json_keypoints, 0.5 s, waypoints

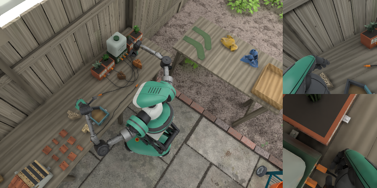R 659 -392 31, 22 68 -70, 6 -72 -69, 7, tips 17 31 106, 18 63 108, 6 43 74, -10 40 65, -22 39 59. L 490 336 307, -1 -23 -97, -100 1 1, 96, tips 15 12 123, 21 -106 124, 4 -106 125, -13 -107 122, -28 -104 102. Base. Camera -85 553 1678, 20 -37 -91, -79 -61 8
{"right": {"points": [632.6, -474.0, 114.4, 658.5, -382.4, 40.1, 660.1, -402.0, 21.4], "thumb": [17.3, 31.1, 106.2], "index": [17.7, 63.4, 107.6], "middle": [6.0, 43.0, 73.8], "ring": [-10.1, 40.0, 65.3], "little": [-21.6, 39.2, 59.0]}, "left": {"points": [491.2, 363.8, 423.5, 431.8, 336.5, 307.3, 547.8, 335.8, 306.1], "thumb": [15.1, 12.0, 123.1], "index": [21.1, -105.7, 124.2], "middle": [4.0, -106.2, 125.3], "ring": [-12.5, -106.9, 121.5], "little": [-28.1, -104.4, 102.2]}, "base": [0.0, 0.0, 0.000]}

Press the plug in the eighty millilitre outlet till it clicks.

{"right": {"points": [633.8, -474.2, 114.7, 659.1, -385.0, 37.9, 660.5, -399.4, 24.1], "thumb": [17.8, 35.3, 106.1], "index": [18.7, 54.0, 107.8], "middle": [5.7, 43.1, 74.3], "ring": [-10.1, 40.1, 65.6], "little": [-21.3, 39.1, 59.6]}, "left": {"points": [490.6, 363.1, 423.7, 431.7, 336.4, 307.2, 547.7, 336.0, 306.4]}}
